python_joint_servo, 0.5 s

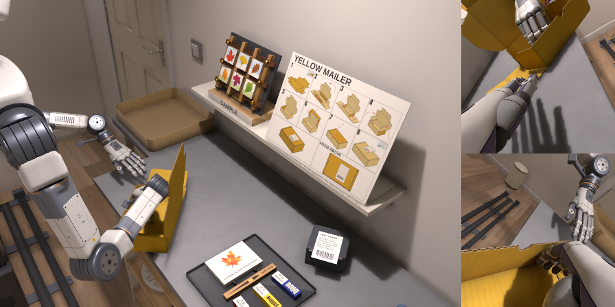R joints 5 20 -32 98 55 -68 -63, 379 -41 852, 2 9 -100, 2 100 9, 81, tips 15 -1 124, 21 95 126, 4 95 125, -13 95 121, -28 95 107. L joints 7 43 -31 86 90 -51 -77, 427 225 833, 5 -15 -99, -28 95 -16, 29, tips 55 -104 74, 26 -143 97, 5 -154 102, -18 -145 97, -40 -123 85. Torso joints 870. Base. Camera -53 -1118 1899, 49 65 -58, 79 -61 -1
right.servo_j([0.089, 0.346, -0.563, 1.705, 0.967, -1.190, -1.102])
right.gripper.move(0.081)
right.move_thumb(0.015, -0.001, 0.124)
right.move_index(0.021, 0.095, 0.126)
right.move_middle(0.004, 0.095, 0.125)
right.move_ring(-0.013, 0.095, 0.121)
right.move_little(-0.028, 0.095, 0.107)
left.servo_j([0.117, 0.754, -0.547, 1.504, 1.564, -0.897, -1.339])
left.gripper.move(0.029)
left.move_thumb(0.055, -0.104, 0.074)
left.move_index(0.026, -0.143, 0.097)
left.move_middle(0.005, -0.154, 0.102)
left.move_ring(-0.018, -0.145, 0.097)
left.move_little(-0.040, -0.123, 0.085)
torso.move(0.870)
base.move(0.000, 0.000, 0.000)

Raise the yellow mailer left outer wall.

right.gripper.move(0.080)
right.move_little(-0.028, 0.096, 0.107)
left.servo_j([0.477, 0.576, -0.675, 1.173, 1.568, -1.236, -1.576])
left.gripper.move(0.030)
left.move_thumb(0.056, -0.104, 0.074)
left.move_middle(0.005, -0.153, 0.102)
left.move_ring(-0.018, -0.145, 0.098)
left.move_little(-0.040, -0.124, 0.084)
